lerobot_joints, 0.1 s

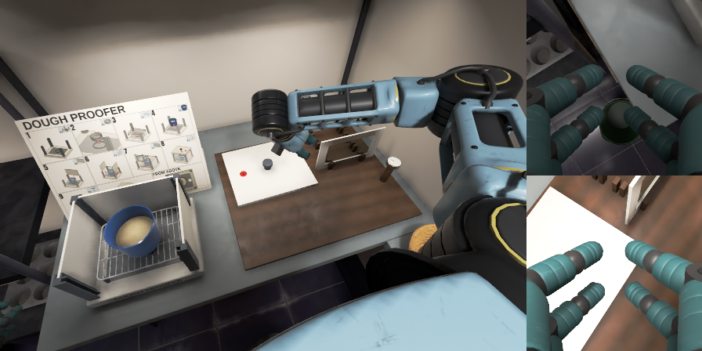R joints 84 63 -97 116 -128 101 33, 464 -360 202, 21 -55 -81, -93 -36 1, 15, tips 18 -16 131, 19 16 130, -19 16 131, -19 -16 131. L joints 6 79 -28 103 -91 45 -126, 461 363 90, 36 -33 -87, -71 -70 -3, 16, tips 19 16 131, 19 -16 131, -19 -16 131, -19 16 131. Torso joints 866. Base. Head -32 52. Camera 117 -39 659, 53 -33 -79, -52 -85 0
{"right_j1.pos": 84.5, "right_j2.pos": 62.6, "right_j3.pos": -97.4, "right_j4.pos": 116.5, "right_j5.pos": -127.7, "right_j6.pos": 100.8, "right_j7.pos": 33.4, "right_grip.pos": 13, "right_thumb_x.pos": 18.3, "right_thumb_y.pos": -15.6, "right_thumb_z.pos": 130.6, "right_index_x.pos": 18.6, "right_index_y.pos": 15.5, "right_index_z.pos": 130.4, "right_middle_x.pos": -18.6, "right_middle_y.pos": 16.0, "right_middle_z.pos": 131.0, "right_ring_x.pos": -18.6, "right_ring_y.pos": -15.6, "right_ring_z.pos": 130.8, "left_j1.pos": 5.5, "left_j2.pos": 78.8, "left_j3.pos": -28.4, "left_j4.pos": 102.7, "left_j5.pos": -90.6, "left_j6.pos": 44.6, "left_j7.pos": -125.9, "left_grip.pos": 14, "left_thumb_x.pos": 18.6, "left_thumb_y.pos": 16.2, "left_thumb_z.pos": 130.8, "left_index_x.pos": 18.6, "left_index_y.pos": -15.7, "left_index_z.pos": 131.0, "left_middle_x.pos": -18.6, "left_middle_y.pos": -16.0, "left_middle_z.pos": 131.1, "left_ring_x.pos": -18.6, "left_ring_y.pos": 15.9, "left_ring_z.pos": 131.1, "t1.pos": 865.8, "forward.pos": 0.0, "left.pos": 0.0, "turn_left.pos": 0.0, "pan.pos": -31.6, "tilt.pos": 51.6}

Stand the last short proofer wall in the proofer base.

{"right_j1.pos": 84.2, "right_j2.pos": 55.6, "right_j3.pos": -96.4, "right_j4.pos": 120.5, "right_j5.pos": -127.5, "right_j6.pos": 101.0, "right_j7.pos": 31.8, "right_grip.pos": 14, "right_thumb_x.pos": 18.3, "right_thumb_y.pos": -15.5, "right_thumb_z.pos": 130.3, "right_index_x.pos": 18.6, "right_index_y.pos": 15.6, "right_index_z.pos": 130.3, "right_middle_x.pos": -18.6, "right_middle_y.pos": 16.5, "right_middle_z.pos": 131.2, "right_ring_x.pos": -18.6, "right_ring_y.pos": -15.7, "right_ring_z.pos": 130.8, "left_j1.pos": 5.5, "left_j2.pos": 78.8, "left_j3.pos": -28.4, "left_j4.pos": 102.7, "left_j5.pos": -90.6, "left_j6.pos": 44.6, "left_j7.pos": -126.0, "left_grip.pos": 15, "left_thumb_x.pos": 18.6, "left_thumb_y.pos": 16.5, "left_thumb_z.pos": 130.8, "left_index_x.pos": 18.6, "left_index_y.pos": -16.3, "left_index_z.pos": 131.0, "left_middle_x.pos": -18.6, "left_middle_y.pos": -15.8, "left_middle_z.pos": 131.1, "left_ring_x.pos": -18.6, "left_ring_y.pos": 16.7, "left_ring_z.pos": 131.1, "t1.pos": 865.8, "forward.pos": 0.1, "left.pos": -0.2, "turn_left.pos": 0.0, "pan.pos": -31.5, "tilt.pos": 51.6}
